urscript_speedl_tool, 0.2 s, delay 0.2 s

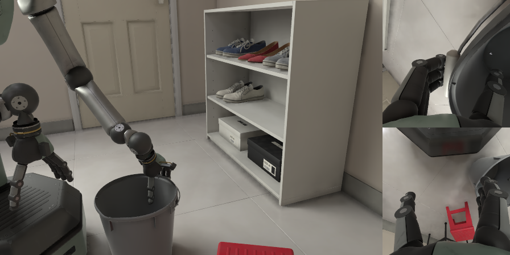R -402 395 683, 0 100 0, 44 0 90, 126, tips 0 -75 145, 23 74 147, 0 74 147, -23 74 147. L -133 590 1041, 23 87 44, -40 50 -77, 69, tips 0 97 132, 23 11 130, 0 11 130, -23 11 130. Camera 814, -1 34 94, 100 4 0

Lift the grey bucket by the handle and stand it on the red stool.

speedl(in_tool([0.000, 0.000, 0.000, 0.00, 0.00, 0.00]), a=5) # right
rq_move(0) # right
set_thumb([0.000, 0.000, 0.000]) # right
set_index([0.000, 0.000, 0.000]) # right
set_middle([0.000, 0.000, 0.000]) # right
set_ring([0.000, 0.000, 0.000]) # right
speedl(in_tool([0.002, -0.043, -0.083, 0.00, 0.00, 0.00]), a=5) # left
rq_move(116) # left
set_thumb([0.000, 0.000, 0.000]) # left
set_index([0.000, 0.000, 0.000]) # left
set_middle([0.000, 0.000, 0.000]) # left
set_ring([0.000, 0.000, 0.000]) # left
